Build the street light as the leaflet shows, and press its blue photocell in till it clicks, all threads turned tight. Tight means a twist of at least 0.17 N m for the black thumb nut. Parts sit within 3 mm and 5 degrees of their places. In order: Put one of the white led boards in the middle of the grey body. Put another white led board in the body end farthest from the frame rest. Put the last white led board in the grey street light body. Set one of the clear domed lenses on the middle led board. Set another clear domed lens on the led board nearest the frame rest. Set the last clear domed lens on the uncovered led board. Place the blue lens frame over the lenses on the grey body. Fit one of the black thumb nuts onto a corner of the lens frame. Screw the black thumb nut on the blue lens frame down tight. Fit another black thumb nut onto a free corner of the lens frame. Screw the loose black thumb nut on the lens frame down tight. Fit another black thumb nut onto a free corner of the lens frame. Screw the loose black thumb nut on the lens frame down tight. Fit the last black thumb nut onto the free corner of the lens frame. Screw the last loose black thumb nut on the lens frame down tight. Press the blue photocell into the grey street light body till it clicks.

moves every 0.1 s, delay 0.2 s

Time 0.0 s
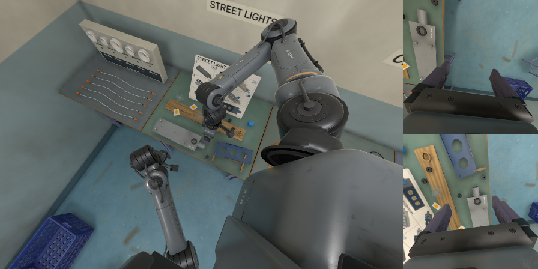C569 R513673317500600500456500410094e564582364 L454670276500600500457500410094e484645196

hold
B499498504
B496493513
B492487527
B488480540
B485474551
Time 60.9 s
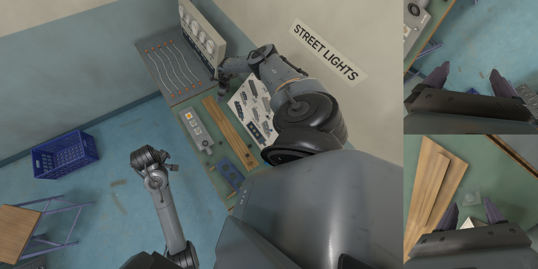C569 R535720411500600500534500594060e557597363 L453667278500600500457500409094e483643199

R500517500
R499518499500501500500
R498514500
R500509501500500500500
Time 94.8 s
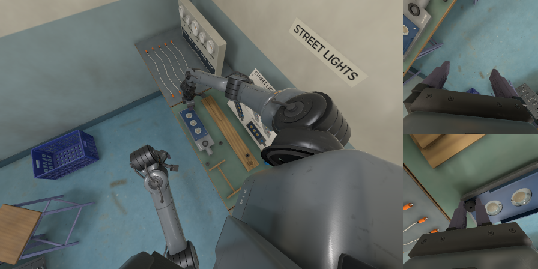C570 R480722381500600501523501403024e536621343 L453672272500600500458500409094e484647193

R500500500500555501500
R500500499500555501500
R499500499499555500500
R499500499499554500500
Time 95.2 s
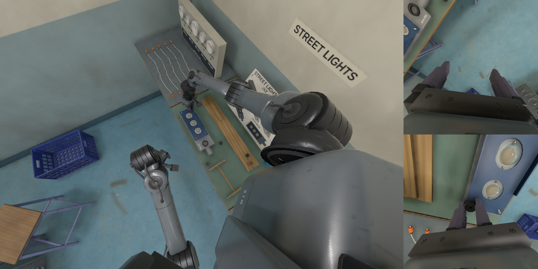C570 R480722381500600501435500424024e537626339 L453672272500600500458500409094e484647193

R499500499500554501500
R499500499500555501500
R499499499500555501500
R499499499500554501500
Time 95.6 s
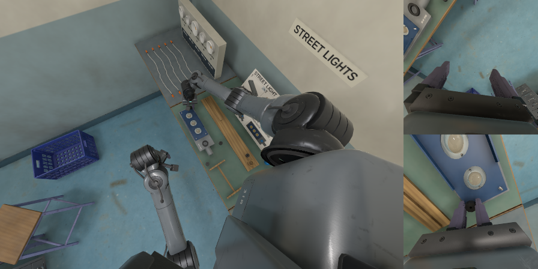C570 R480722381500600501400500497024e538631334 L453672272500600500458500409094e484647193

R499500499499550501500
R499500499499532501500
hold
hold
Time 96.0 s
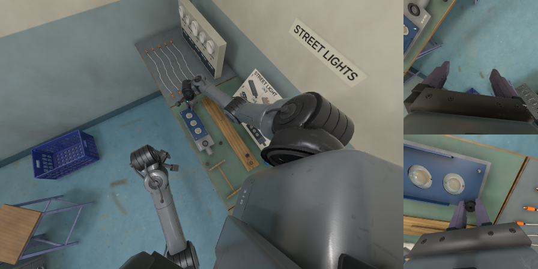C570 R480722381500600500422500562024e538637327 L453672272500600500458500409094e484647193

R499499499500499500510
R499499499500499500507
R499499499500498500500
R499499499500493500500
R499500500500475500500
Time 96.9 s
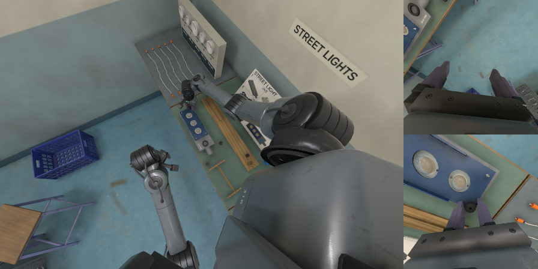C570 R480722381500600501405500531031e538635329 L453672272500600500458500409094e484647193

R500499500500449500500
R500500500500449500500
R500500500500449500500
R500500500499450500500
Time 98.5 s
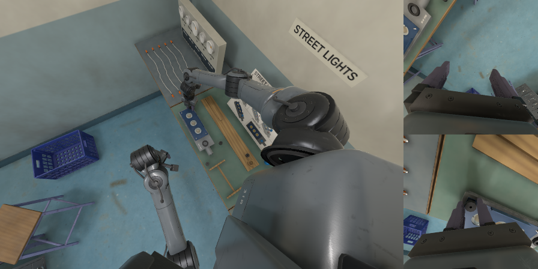C570 R480722381500600500594500466031e535618345 L453672272500600500458500409094e484647193

R501500500500449500500
R499499500500449500500
R500500500500449500500
R500500500500450500500
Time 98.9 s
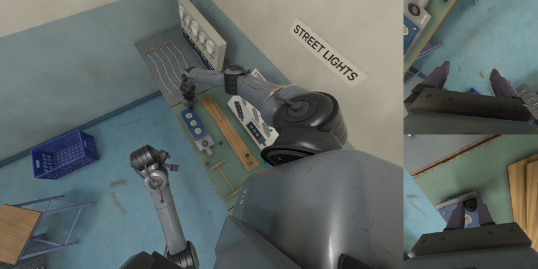C570 R480722381500600500591500542031e534615347 L453672272500600500458500409094e484647193

R500500500500453500500
R500500500500470500500
hold
hold
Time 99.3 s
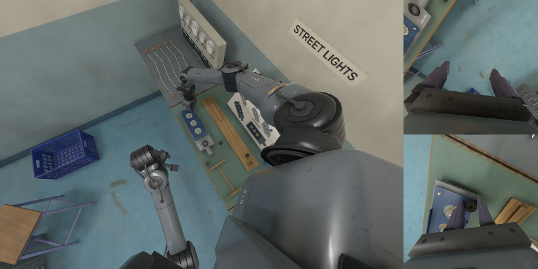C570 R480722381500600500541500591031e532612349 L453672272500600500458500409094e484647193

hold
R500500500500500500489
R500500500500501500500
R500500500500502500500
R500500500500507500500
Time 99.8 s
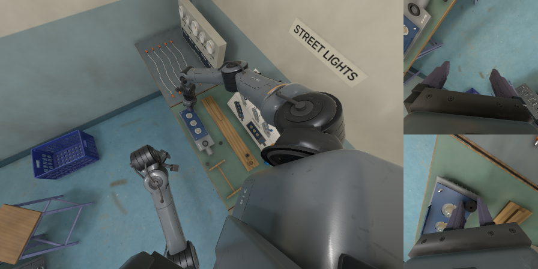C570 R480722381500600500538500592031e532611349 L453672272500600500458500409094e484647193

R500500500500524500500
R500500499500542500500
R500500499500550500500
R499500499500551500494
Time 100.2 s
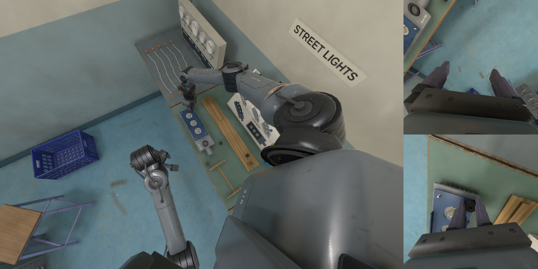C570 R480722381500600500561500579024e532612349 L453672272500600500458500409094e484647193

R499500499500551500500
R499500499500551500500
R499500499500551500500
R499500499500551501500
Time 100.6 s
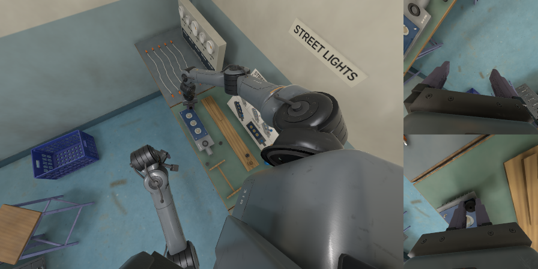C570 R480722381500600500599500514024e534615347 L453672272500600500458500409094e484647193

R499500499500552501500
R499500499500552501500
R498500499500551501500
R498500499499551501500
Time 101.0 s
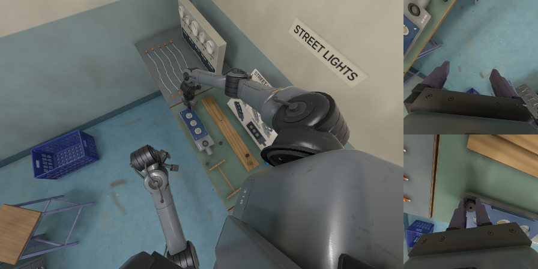C570 R480722381500600501580500440024e535618345 L453672272500600500458500409094e484647193

R498500499499552501500
R498500499500552501500
R498500499500551500500
R498500499500551501500
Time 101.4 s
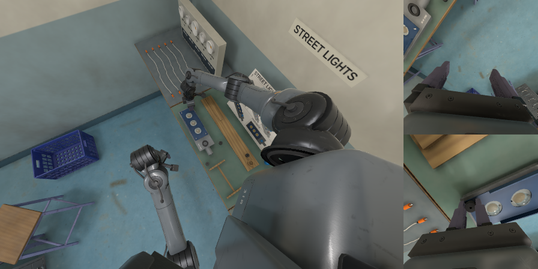C570 R480722381500600500514500401024e536622343 L453672272500600500458500409094e484647193

R498499500500551501500
R498499500500551501500
R498499500500552501500
R498499500500551501500
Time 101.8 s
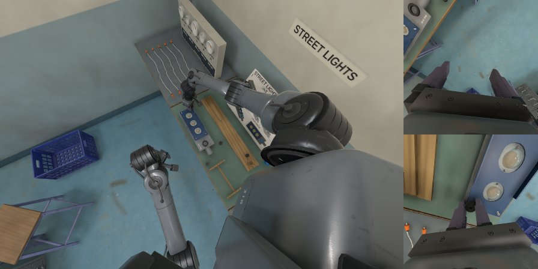C570 R480722381500600501441500419024e537626340 L453672272500600500458500409094e484647193

R498499500500551501500
R498499500500551501500
R498499500500552501500
R499499500500551501500
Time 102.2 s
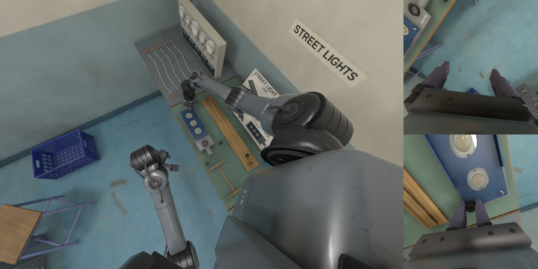C570 R480722381500600501401500485024e538630335 L453672272500600500458500409094e484647193

R499499500500551501500
R499499500500548501500
R499499500500530501500
hold
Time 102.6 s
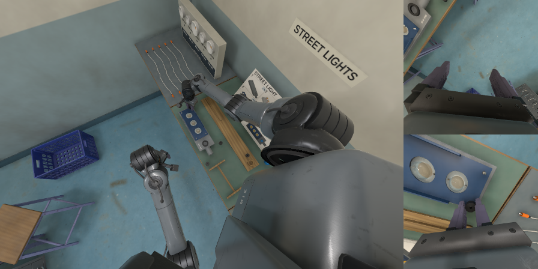C570 R480723381500600501419500558024e538635329 L453672272500600500458500409094e484647193

hold
R499499500500499500510
R499499500500499500507
R499499500500498501500
R499499500500493501500
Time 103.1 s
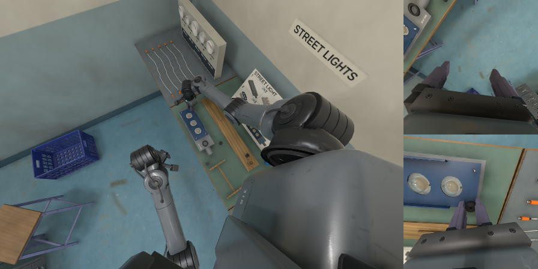C570 R480723381500600501430500571024e538637326 L453672272500600500458500409094e484647193

R499499500500476500500
R500500500500458500500
R501500501500450500500
R501500501500449500500
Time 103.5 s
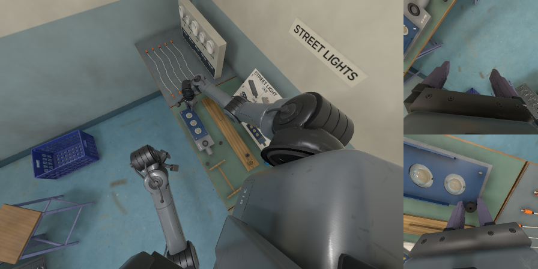C570 R480722381500600501414500551031e538636328 L453672272500600500458500409094e484647193

R500500500500450500500
R500500500500450500500
R500500500500449500500
R500499500500449499500
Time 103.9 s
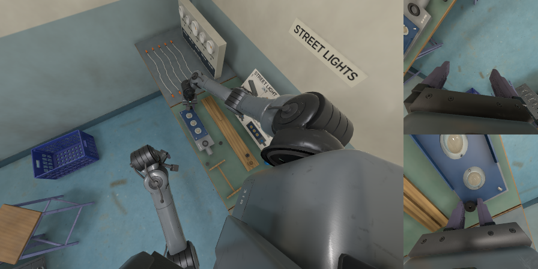C570 R480722381499600501403500476031e538631334 L453672272500600500458500409094e484647193

R500500500500449499500
R500500500500449500500
R501500500500450500500
R500499500500449500500
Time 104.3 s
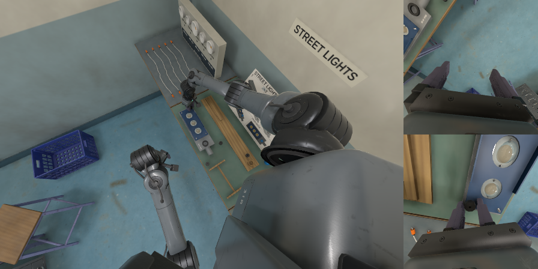C570 R480722381500600500448500415031e537626339 L453672272500600500458500409094e484647193

R499500500500449500500
R499500500500449500500
R500500500500449500500
R500499500500450500500
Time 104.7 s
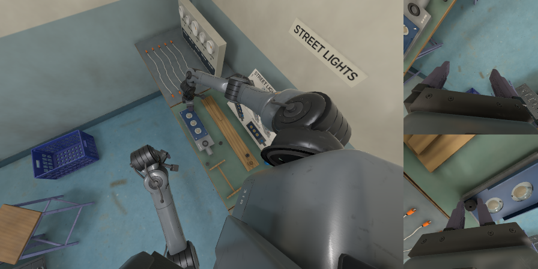C570 R480722381500600500523500403031e536623342 L453672272500600500458500409094e484647193

R500500500500450500500
R500500500500449500500
R500500500500449500500
R500500500501449500500
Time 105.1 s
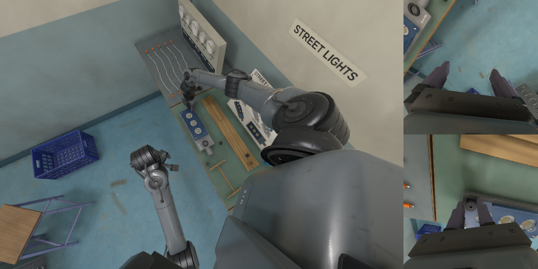C570 R480722381500600500584500446031e535619345 L453672272500600500458500409094e484647193

R500500500501449500500
R500500500500449500500
R499499500500449500500
R500500500500449500500
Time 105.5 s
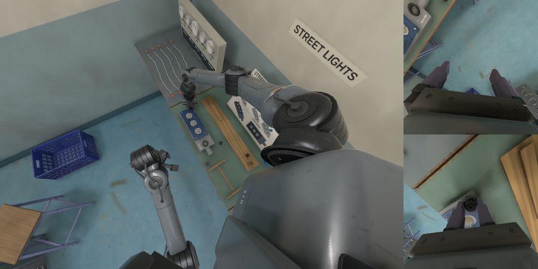C570 R480723381500600500598500521031e535616347 L453672272500600500458500409094e484647193

R500500500500449500500
R500500500500453500500
R500500500500471500500
R500500500500490500500
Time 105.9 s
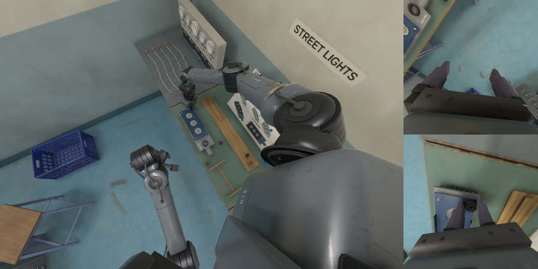C570 R480722381500600500556500583031e533612349 L453672272500600500458500409094e484647193

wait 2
R500500500500500500489
R500500500500501500500
R500500500500502500500
R500500500500507500500
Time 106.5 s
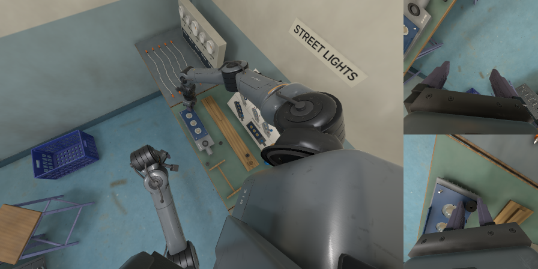C570 R480722381500600500541500591031e532611349 L453672272500600500458500409094e484647193

R500500499500524500500
R500500499500542500500
R500500499500550500494
R499500499500551500500
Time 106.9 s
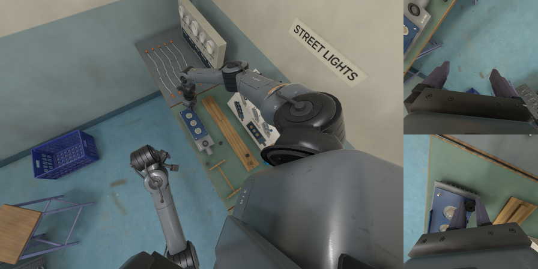C570 R480722381500600500556500583024e533612349 L453672272500600500458500409094e484647193

R499500499500551500500
R499500499500551500500
R499500499500551500500
R499500499499551500500
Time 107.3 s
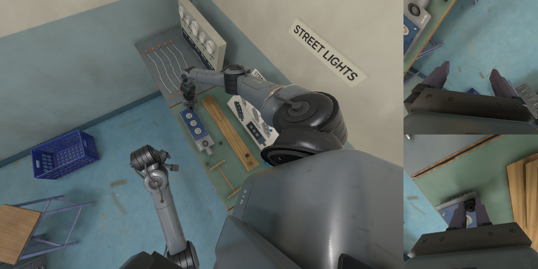C570 R480722381500600501595500531024e534615347 L453672272500600500458500409094e484647193

R499500499499552501500
R499500499500552501500
R499500499500551500500
R498500499500551500500
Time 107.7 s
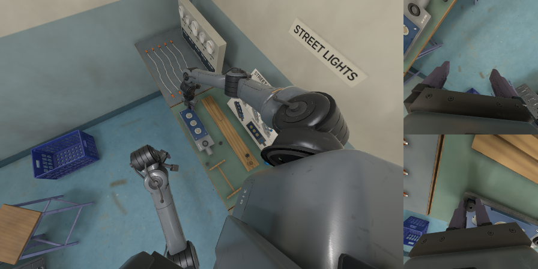C570 R480722381500600500585500447024e535618345 L453672272500600500458500409094e484647193

R498500499500551501500
R498499499500551501500
R498499499500551501500
R498499499500551501500
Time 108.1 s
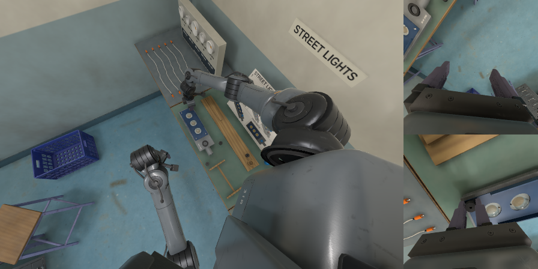C570 R480722381500600501523500403024e536622343 L453672272500600500458500409094e484647193

R499499500500551501500
R499499500500551501500
R499499500500551501500
R499499500499551501500
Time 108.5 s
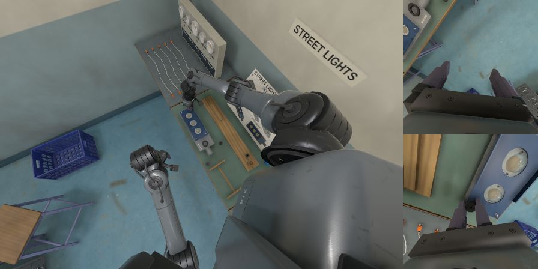C570 R480722381500600501448500414024e537625340 L453672272500600500458500409094e484647193

R499499500499552501500
R499499500500551500500
R499499500500551500500
R499499500500551501500
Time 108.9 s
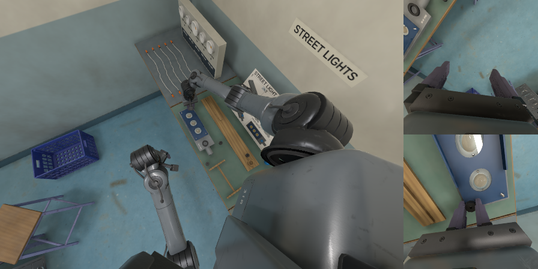C570 R480722381500600500406500466024e538630336 L453672272500600500458500409094e484647193

R499499500500551501500
R499499500500547501500
R499499500500529501500
R499499500500511500500
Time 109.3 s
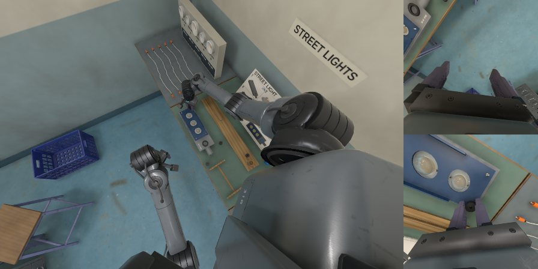C570 R480723381500600500414500551024e538635329 L453672272500600500458500409094e484647193

hold
hold
R499499500500499500510
R499499500500498500507
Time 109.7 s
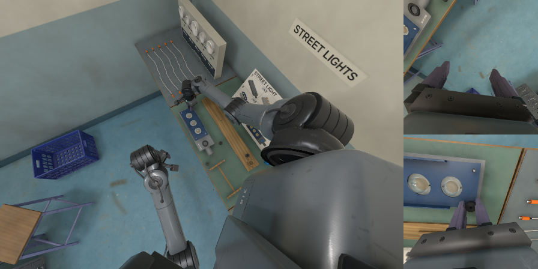C570 R480723381500600500431500572024e538637326 L453672272500600500458500409094e484647193

R499499500500497500500
R499499500500493500500
R499499500500476500500
R500500500500458500500
